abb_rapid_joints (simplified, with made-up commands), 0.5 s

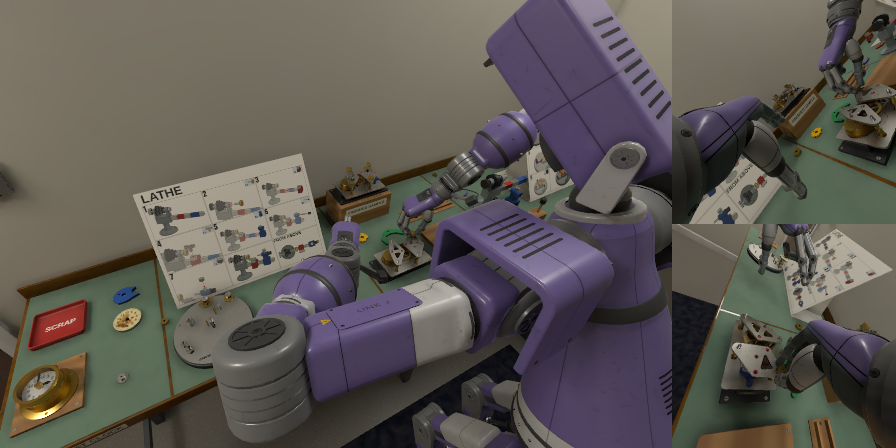R joints 135 30 -133 118 65 -20 38, 427 -4 75, 0 0 -100, 41 91 0, 10, tips 14 35 124, 24 60 124, 6 60 125, -10 40 60. L joints 18 96 -24 139 -12 -20 87, 420 215 119, 41 -19 -89, -74 49 -45, 96, tips 15 12 123, 24 -105 124, 6 -106 125, -10 -40 66. Torso joints 445. Base. Camera -74 507 713, 66 -34 -67, -46 -89 0
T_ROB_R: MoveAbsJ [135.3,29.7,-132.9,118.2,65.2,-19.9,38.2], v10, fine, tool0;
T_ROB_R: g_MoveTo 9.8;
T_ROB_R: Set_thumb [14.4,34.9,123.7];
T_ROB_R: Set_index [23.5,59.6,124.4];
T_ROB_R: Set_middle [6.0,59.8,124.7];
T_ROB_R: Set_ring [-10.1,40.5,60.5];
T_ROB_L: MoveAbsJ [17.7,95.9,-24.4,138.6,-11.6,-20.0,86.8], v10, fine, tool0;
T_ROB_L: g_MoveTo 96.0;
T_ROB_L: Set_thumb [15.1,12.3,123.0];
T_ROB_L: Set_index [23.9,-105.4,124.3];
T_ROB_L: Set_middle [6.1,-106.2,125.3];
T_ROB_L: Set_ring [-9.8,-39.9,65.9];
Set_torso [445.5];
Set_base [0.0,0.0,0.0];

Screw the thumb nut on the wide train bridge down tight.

T_ROB_R: MoveAbsJ [122.2,33.0,-117.2,125.8,42.6,-53.0,77.8], v150, fine, tool0;
T_ROB_R: g_MoveTo 0.0;
T_ROB_R: Set_thumb [16.9,46.8,120.0];
T_ROB_R: Set_index [22.6,55.9,123.6];
T_ROB_R: Set_middle [6.2,53.7,122.1];
T_ROB_R: Set_ring [-10.1,41.7,56.4];
T_ROB_L: MoveAbsJ [17.5,95.6,-24.3,138.4,-11.6,-20.0,86.5], v10, fine, tool0;
T_ROB_L: Set_thumb [15.0,12.0,123.1];
T_ROB_L: Set_index [23.5,-105.6,124.3];
T_ROB_L: Set_middle [5.5,-106.2,125.3];
T_ROB_L: Set_ring [-9.8,-39.9,65.8];
Set_torso [446.5];
Set_base [-0.3,-0.1,0.0];
